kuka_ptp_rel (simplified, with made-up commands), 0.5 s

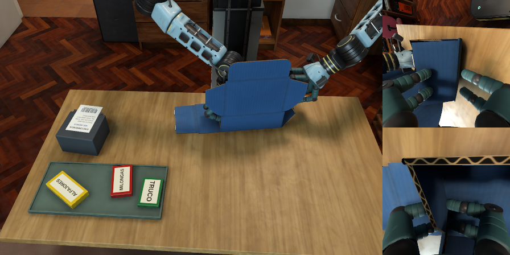R joints 79 19 -114 80 81 -65 -30, 473 -89 -5, 1 -8 -100, -11 99 -8, 0, tips 19 -7 107, 19 6 106, -19 6 106, -19 -8 107. L joints 67 62 -95 103 117 -40 -66, 446 130 85, 8 -70 -71, -7 70 -71, 47, tips 18 32 115, 19 -32 115, -19 -32 116, -19 32 115. Torso joints 714. Base. Camera 1279 -147 802, -69 -4 -73, -3 100 -2

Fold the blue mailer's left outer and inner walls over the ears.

R: PTP_REL {A1 0.00, A2 0.05, A3 0.00, A4 0.03, A5 0.00, A6 0.03, A7 -0.02}
L: PTP_REL {A1 1.40, A2 -7.08, A3 -2.42, A4 -1.93, A5 -7.28, A6 1.77, A7 9.51}
L: GRIP(63.3)
L: SET_thumb({thumb_x 0.3, thumb_y 6.9, thumb_z 7.3})
L: SET_index({index_x 0.0, index_y -6.0, index_z 6.0})
L: SET_middle({middle_x 0.0, middle_y -10.3, middle_z 7.5})
L: SET_ring({ring_x 0.0, ring_y 7.2, ring_z 7.6})
